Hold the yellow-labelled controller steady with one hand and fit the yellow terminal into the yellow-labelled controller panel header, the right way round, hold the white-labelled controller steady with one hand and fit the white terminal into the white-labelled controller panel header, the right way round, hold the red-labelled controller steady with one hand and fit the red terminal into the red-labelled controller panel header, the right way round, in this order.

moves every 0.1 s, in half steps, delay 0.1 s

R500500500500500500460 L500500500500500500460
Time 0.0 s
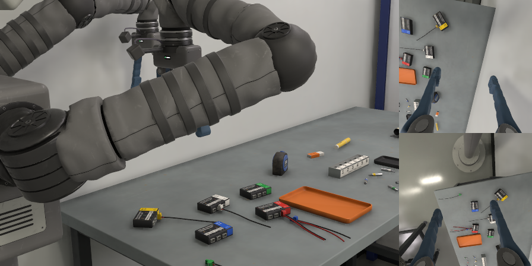C515 R487567517500600500430500572124e529522447 L462569634500600500430500572124e428504557

R497508512500504500460 L498508488496504500460
R492520529500510500460 L497518471488512502460
R485542559499520502500 L496540440477522504500
R477566588500532504460 L495560407465534505460
R472586610500540504460 L494578383455544503460
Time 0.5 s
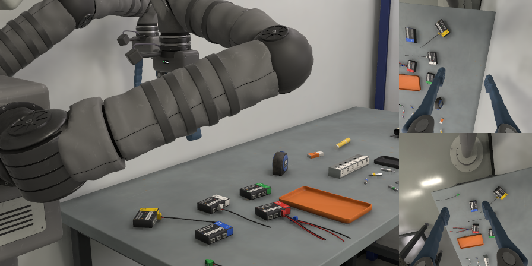C515 R485572525499600500438500578084e529525456 L461574626498599490438507578084e429504556

R471596620500544504460 L493586374450548501460e516518493
R468600621502546505460 L491590373447548498460e517528500
R468604621502546505460 L493594374446546495460e522538505
R469610617502548505476 L492598376445546491460e521544511
R470614615500548504500 L493600380444544488460e527558513
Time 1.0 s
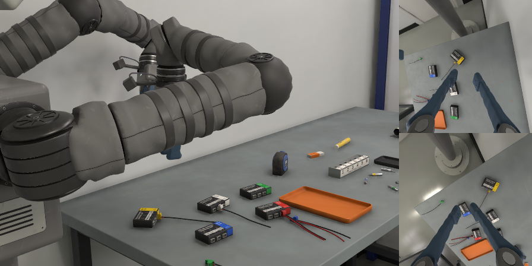C515 R479593549495600500466499594018e523539478 L460593600490590457467538587026e433510555

R472618610500548504500 L492606387444542484474e530576517
R475624604500546504500 L494610394443540481500e534594518
R477632592500546504500 L494618403442538478500e532612528
R480638580500546504500 L495624416441534476500e524630538
R485626559500542504500 L495614438449528477500e513628542
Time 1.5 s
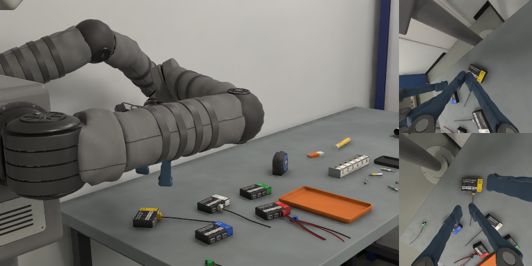C515 R474619570491600500499500600018e513558494 L459616578484567428498573568000e439529560

R491602537501532503500 L497592460461520480500e501610539
R495570517501520503500 L498562480476512486500e497576529
R499542508 L499538491
R500522504 L499520497
R501510503503502499500
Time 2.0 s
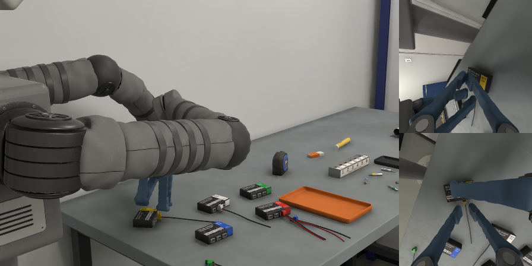C515 R473633575489599501514501599018e510568496 L458629573482555418511584553000e439545565

R500504500 L500504500
hold
hold
hold
R501512498 L501510498
R500524496499500502500 L500520496
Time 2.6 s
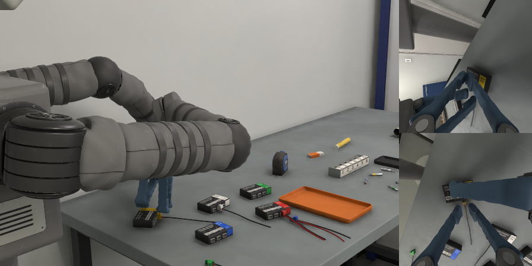C515 R473634575490599502514500599018e510569496 L458630573482555418512584553000e439546565

R500532496 L501526498
R502532496 L500526500500502500500
R501524498 L501528503
R500516500 L500528504
L500532504500500500500
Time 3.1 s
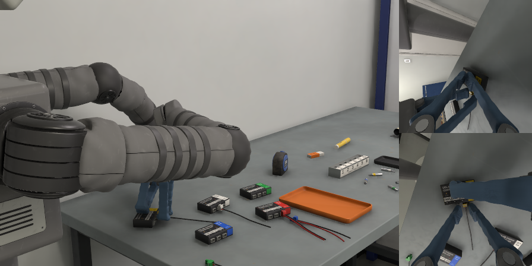C515 R473639574489599501514500599018e510572495 L458634573482554418512584553000e439549566

L500538506
hold
R501502503 L501502503500500500510
L501502503500500500505
R501502503500500500500
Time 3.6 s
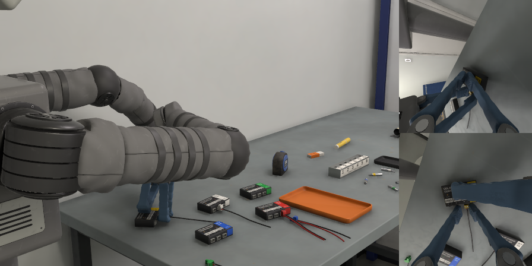C515 R473640574489599502514500599018e509572495 L459634573482554418512584552000e439551567

hold
hold
L500502500
L500500500
R502500501 L498504499
R505500504 L494508498
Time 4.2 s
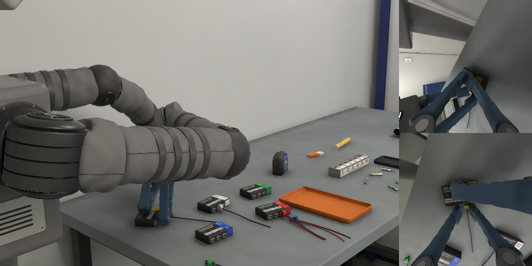C515 R473640575490599502515500599018e509572495 L459634574482554418512584553000e439551567

R504500506 L493510497
L491512496
R501500503 L491514496
hold
hold
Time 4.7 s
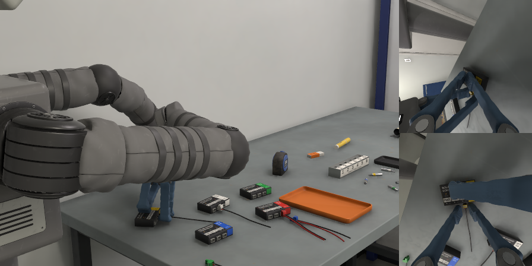C515 R474640575490599502514500599018e509572496 L459634574483554418512584553000e439550567

R501504503500502500500 L491516494
R498506504500502500482 L490518494
hold
R499502502498502499500
hold
hold
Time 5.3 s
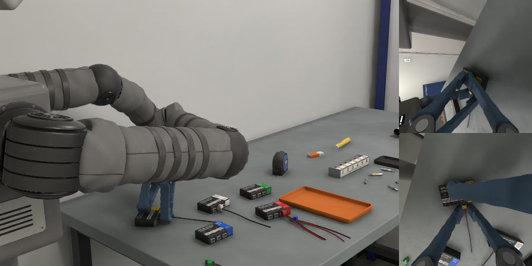C515 R474641576490599501516500599009e509572496 L459634574483555418512584553000e439550567

R500500500500500500500
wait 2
R504500502 L487520495
R506500500 L486522497
R511500500 L484522496
R516500498
R520500498
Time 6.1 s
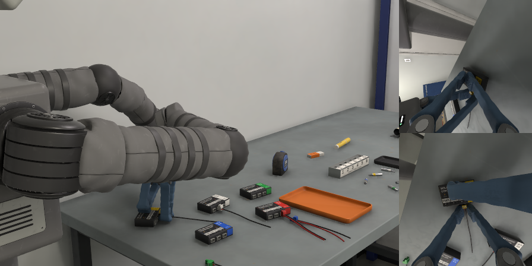C515 R474641576489599501515500599009e509572496 L459634574483554418512584553000e439550567

R525500497
hold
hold
hold
hold
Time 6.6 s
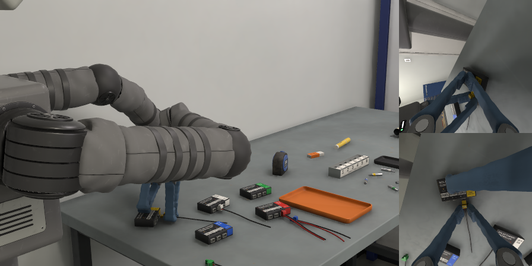C515 R477641575490599501516500599009e510572495 L459634574483554418512584553000e439550567

L487522495
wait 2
R500500500 L493514497
R499500497 L494506498
R497500490 L496498498
R496500483 L497490497502504501500
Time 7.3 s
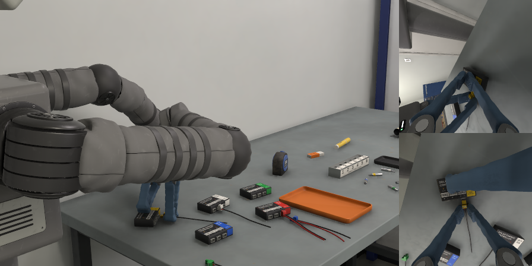C515 R477641575490599501516500599009e510572495 L459634574482554418512584553000e439550567

R494500472 L499488482
R494500463 L498488469
R495500459 L495498464
R495500464 L495508470
R495500474 L493516480
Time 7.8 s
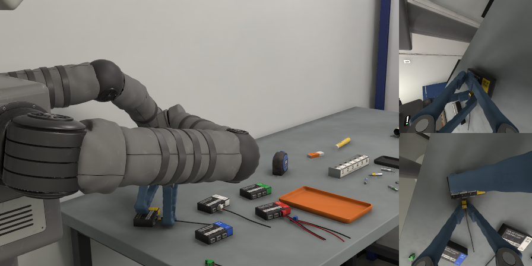C515 R476641568490599502516500599009e514573490 L458633568481555419513584554000e442547561

R496502483 L495518487
L492518493
L492520493
R500500500
hold
hold
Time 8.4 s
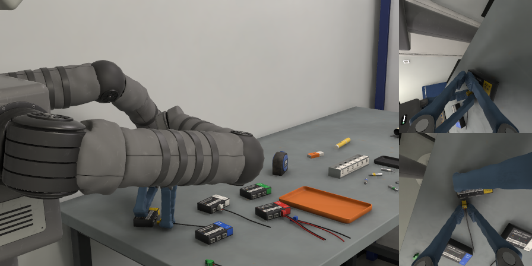C515 R475641566490599501516500599009e515573488 L458634567482555419513583554000e442547560

R497498501500496500500
R495498502500492500500
R491498501500492500500
R490500503
R488502502
R488502502 L495518491
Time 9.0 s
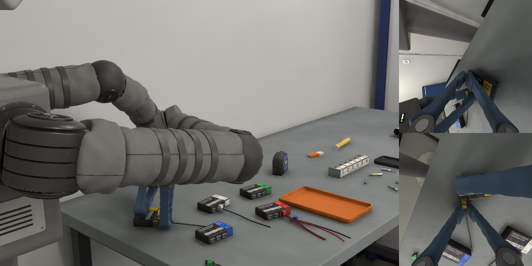C515 R473641566490599501512500599009e515572489 L458634567482555419513583554000e443547560

R488502502
R486504503 L497516490
R481504503 L500516489
R477504504 L501516487
R475504503 L503514488
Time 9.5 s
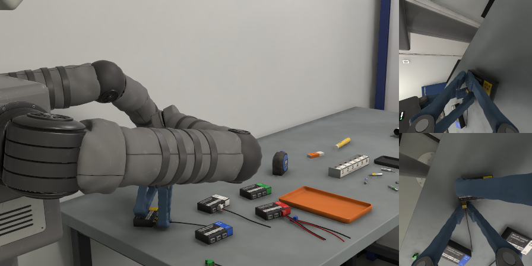C515 R472641566490600501512500599009e514572490 L457634567481556419512583554000e443547560

R475502503
hold
R480502502
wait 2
R483502500501502503500 L505516489
R486502498501504503500 L502518490
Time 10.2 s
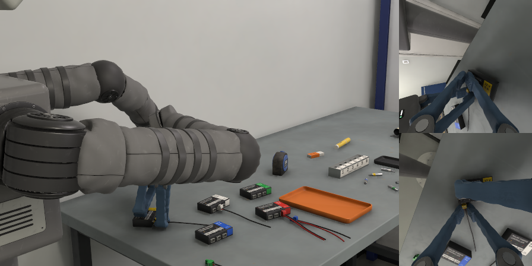C515 R472641566491600501513500599009e514572490 L457634567481555419512583554000e443547559

R484502498
R481502499
R480502501 L505518489
R480502501
R480502501
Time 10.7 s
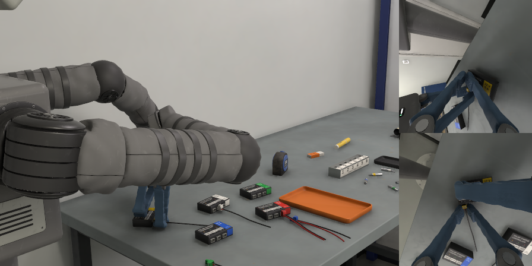C515 R471641566491600502515500599009e514573490 L457634567481555419512583554000e443547559

hold
hold
hold
R491500501 L499520491
R500500500e499508497 L497520492
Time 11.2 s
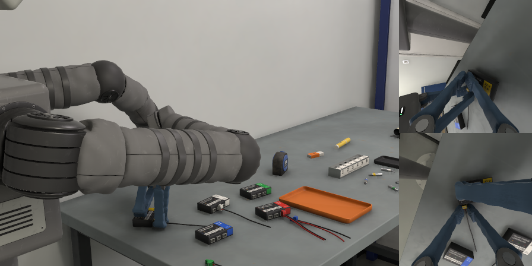C515 R471641566491600502515500599009e514573490 L457634567481555419512583554000e443547559

R504498502 L494522493
R506498500 L491522494
R506498500499500502500
hold
hold
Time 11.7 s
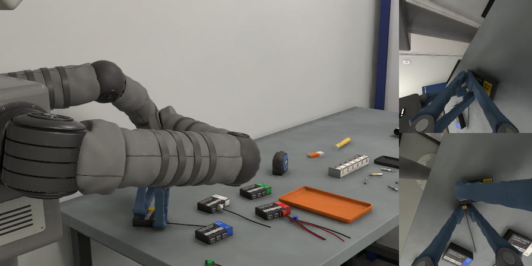C515 R471641566490599502514500599009e514574490 L457634567482555419513583554000e443547560

R500500500500500500500
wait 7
R500500500500500500510
L493516495
L494510498
L496504498
R502498501 L498498499
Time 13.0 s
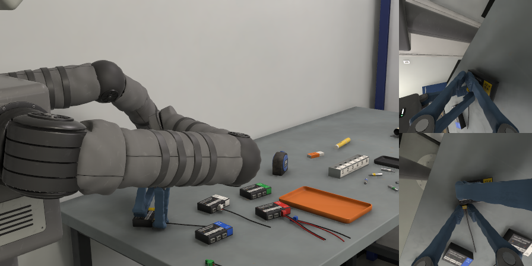C515 R471641566490599502515500599019e514574490 L457634567481555419513583554000e443547560

R504486502 L500488500
R506472502500502500500 L502478501
R511462505500506500500 L507468503500500489500
R517460507500510500500 L516464509500502478500
R536460517501518503500 L539462520503504460500
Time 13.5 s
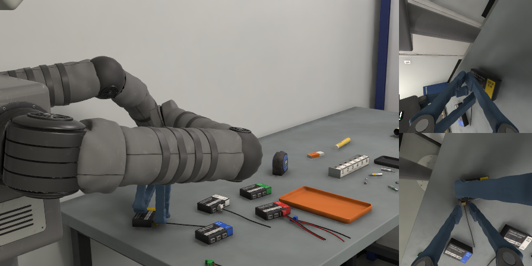C515 R472636566490599502516500599019e515572490 L458631567483556419515583554000e443545559

R558460528501526503500 L564462533506506444514
R578466536501532503500 L584468543510508433500
R587474540501534503500 L593478549513510430500
R591482541503534503500 L597486553516510429500e493498512
R590488543503534503500 L597492553520512430500
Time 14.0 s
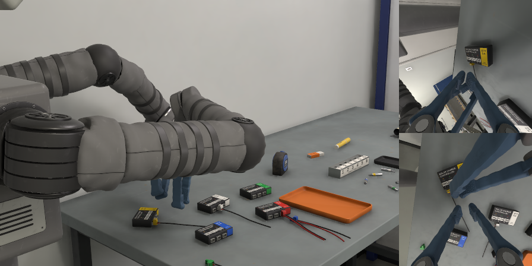C515 R487629573488599505538500593019e516566489 L474624576505564423553563556014e440538562

R590494543503534503500e492502510 L599498553524512430500e500516504
R592502544503534503500 L599504553526512431500e504522502
R590510543503534503500 L597514553530512432500e503526503
R587518542503532503500 L593520549533512436500e499524508
R567522532504528502500 L573524538528510447500
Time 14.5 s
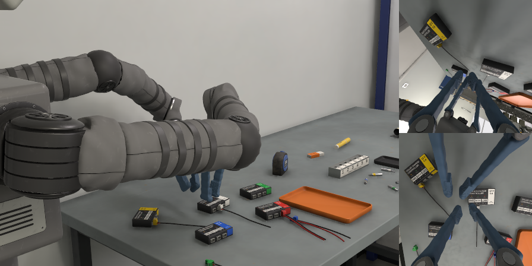C515 R504629582486599509557500582019e514567492 L492625586528568432579525557014e440542563

R546524521502520501500 L550526527522506462500
R523522512 L526524515514502477500
R510518506 L512522507e505516493
R503512503
hold
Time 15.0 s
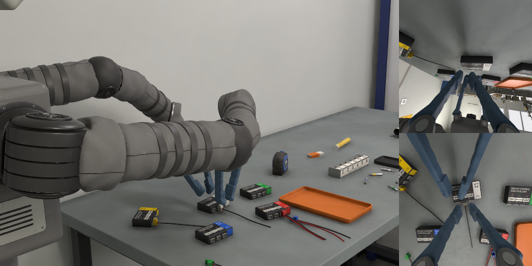C515 R512634585487598511566500575019e511569495 L500630590540568439584500555014e440546564

hold
hold
R500514496500502500500 L499512497
R500528494 L499522497
R500536494 L499528497
R501534498 L499526497
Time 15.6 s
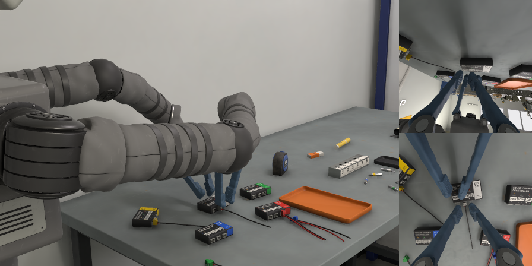C515 R512637585487598511566500575019e511571494 L500632590540568439583500555014e440548564

R500526500 L494524498
L491522496
R500508500 L489526495
L487530495
L487532495
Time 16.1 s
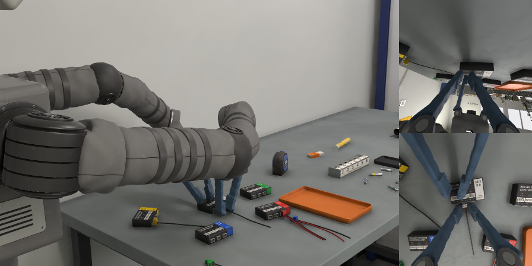C515 R512641584487598511566500575019e510573494 L500634590542568439583499555014e440549564

hold
hold
R498502504 L487532495
R498502504500500500481
hold
R499502502
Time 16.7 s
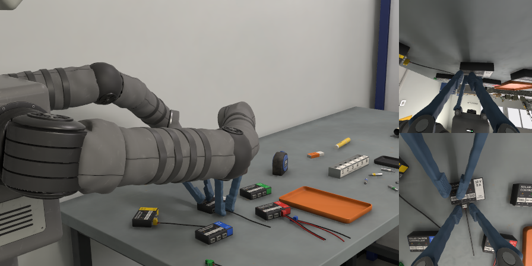C515 R512641585487598511566500575019e510573495 L500634589542567439583498556013e440549564

hold
hold
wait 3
R502502501 L488532497
R505502498 L487534501
R509502495 L485534500
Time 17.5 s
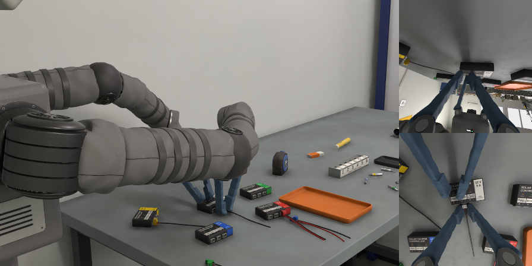C515 R512641585487598512566500575009e510573495 L500634589542567439583499556013e440549564

R512502492 L484534502
R515502489
R519502486 L487534501
R520502489
hold
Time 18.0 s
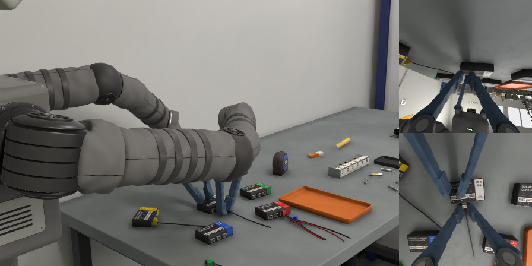C515 R512641584486598512566500575009e511573493 L500634589542567438583499555013e440549565

hold
hold
hold
R499500502
R497500497500502500500 L487534499
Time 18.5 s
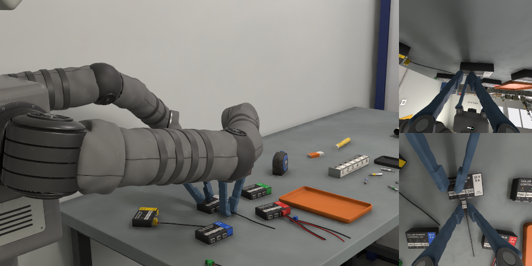C515 R514641583487598512566500575009e512573493 L500634589542567438583499555013e440549565

R489498489500504500500 L490532498
R483500482500506500500 L491532496
R480500479
R483502482 L491532494
R489502491
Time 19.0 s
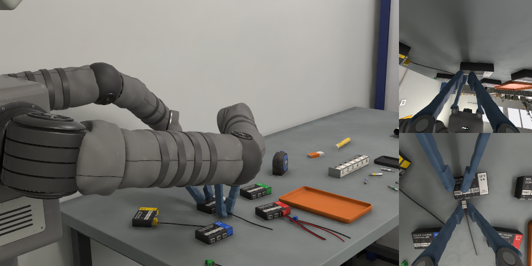C515 R511641579488598512568499573009e515574488 L500634589542567439583499556013e440549564

R492502499
hold
hold
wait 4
R503504503
hold
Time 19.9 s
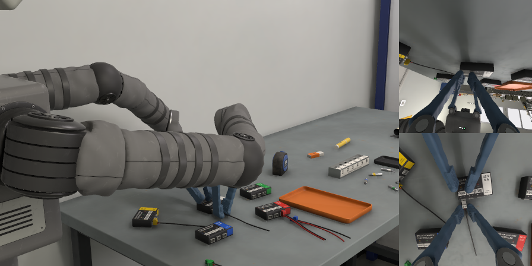C515 R510641579488598512569500573009e515574488 L500634589542567439583499556013e440549564

hold
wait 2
R499500502
R497500501
R496500505 L494532493
R493500506 L495532491
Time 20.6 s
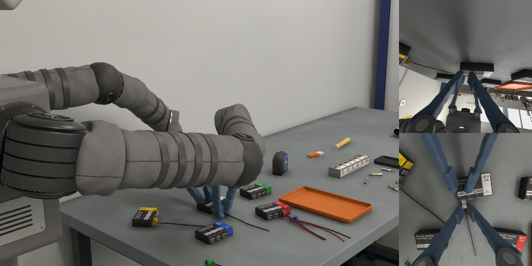C515 R510641579488598512568500573009e515574488 L500634589542567439583499556013e440549564

R493502508 L496532490
R489502511 L498530488
R486502514 L500530485
R481502516 L502530484
R479502515 L503528482
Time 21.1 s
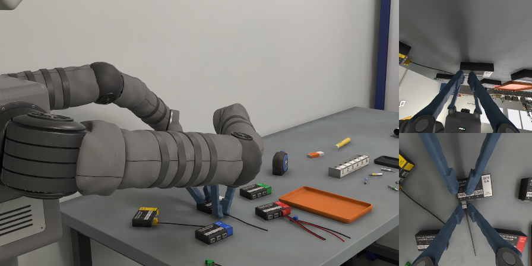C515 R509641580488599512569500573009e514574489 L500634589541568440583499556013e441549564

R479502515
hold
hold
hold
R494502504 L499530487
R500500500 L495530491
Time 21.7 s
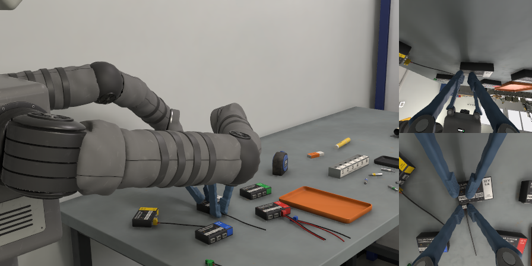C515 R508641581488599512569500572009e514574490 L500634589541569440583499556013e441549563

R503500497 L494532493
R505500498 L493532497
hold
hold
L491532496
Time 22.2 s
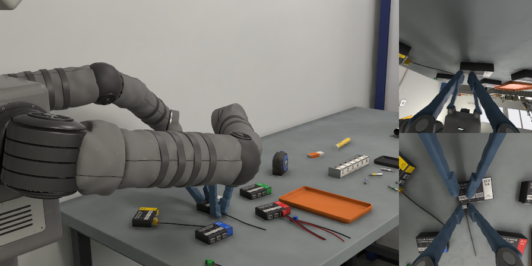C515 R508641581487598512568500573009e514574490 L500634589542567439583499556013e440549564

hold
hold
hold
R502502501
hold
hold
hold
L493532497
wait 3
R501502503500500500510 L493522497
L494512498
L496506498
R502500501 L498498499
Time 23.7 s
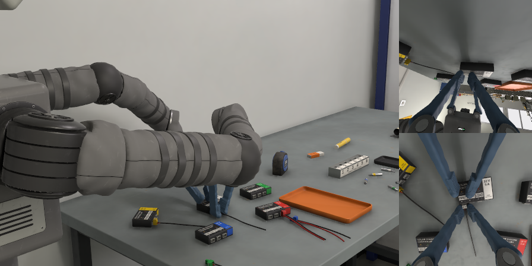C515 R508641581487598512568500573012e514574490 L500634589541568439583499555013e441549564

R503488499 L500488500
R504474495 L503476499
R516458493500504500500 L512462496500496500500
R529452492500508500500 L528456494500492500500
R566450486500514500500 L564456487498484499500
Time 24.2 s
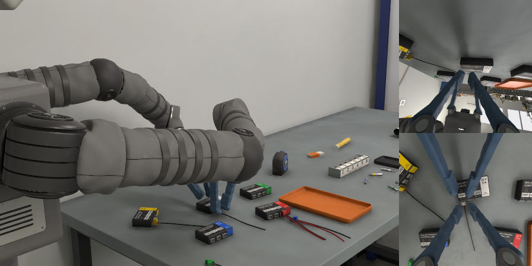C515 R509637580488598512569500572019e515572489 L500630589541568440583500556014e441547563

R603454480500520500500 L600458478498478499500e514492471
R631464476500524500500 L627472470497472497500e512500477
R643478472500526500500 L639484466497470497500e508512486
R648494472500526500500 L643502468495468496500e505532493
R643506472500526500500 L638514470496470494500
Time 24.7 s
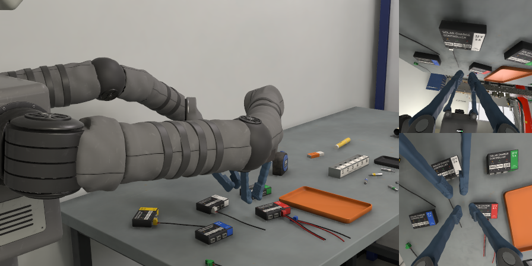C515 R535629575489598514580500559019e519565486 L525624583552567447571500570014e443547558

R615520478500522500500 L611524476496474494500
R579526487501516498500 L575530485498480495500
R542526493 L542528493
R518522499 L519522497e502526494
L506514500
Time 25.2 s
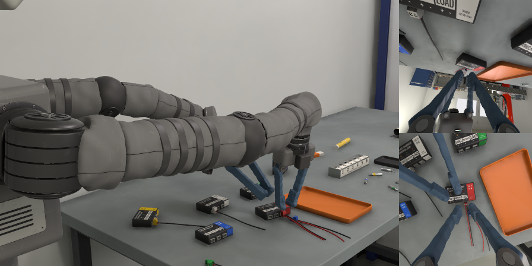C515 R551633572491598515586500551019e516565490 L541629580560565453562500579014e443558559

hold
R500502500
hold
hold
hold
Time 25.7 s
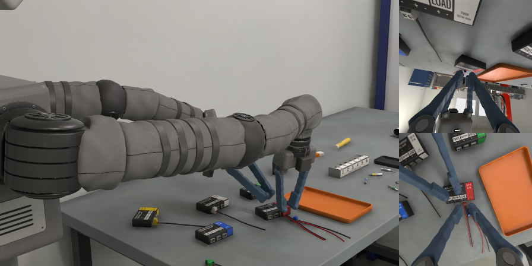C515 R552634572491598515586500551019e516565490 L541630580560564453561500579014e443558558

hold
R498500499
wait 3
R502500496 L503510499500498500500
R502500496497500501500 L503522499
R502502496 L499530497
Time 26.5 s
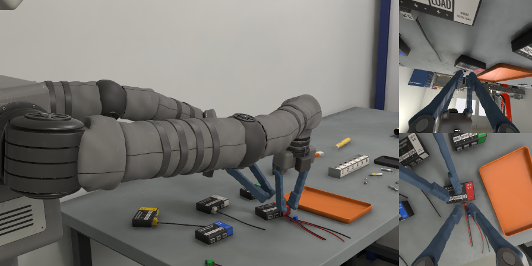C515 R552634572491598515586500551019e516565489 L541631580561564453561500579014e443559558

R500502500 L495532502e497528501
R497504503500500500500 L489526506
R490502509 L483520510
R482504517 L475520520
R476502522 L468520526
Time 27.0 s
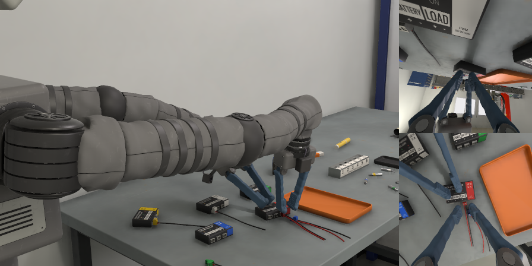C515 R551634572491598515586500550019e515565491 L540634580561563453561500579014e443562558

R476502522 L467520528
R479504520 L471520523
R486506514 L479522515
R493510508
L490524504
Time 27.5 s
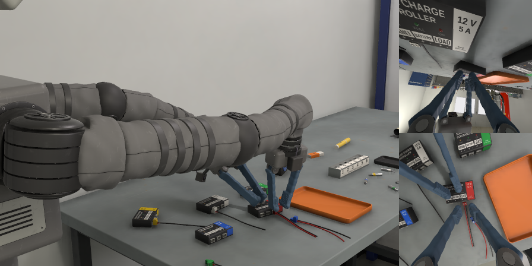C515 R546635576491599515586500550019e513566493 L536634584562563453561500579014e443560559

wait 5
R502502501
hold
hold
R501502503
hold
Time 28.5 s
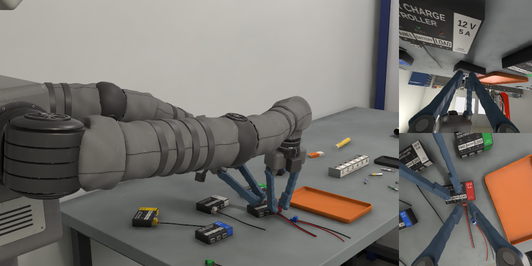C515 R546636576491598515586500550019e513566494 L535634584562563453561500579014e443560559

hold
hold
R500510500 L488528502
R499520497 L486532498
R499526497 L484536498
R501524498 L484540498
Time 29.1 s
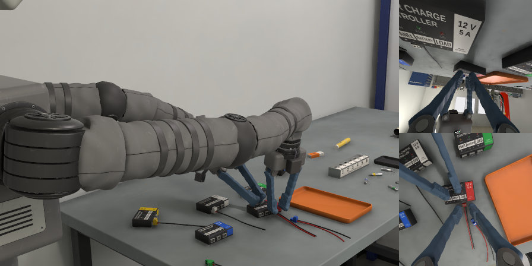C515 R546638576491599515586500551019e513567493 L535634584562563453561499579014e443559558

R502516501
R501510503
R501506503501500498500
hold
hold
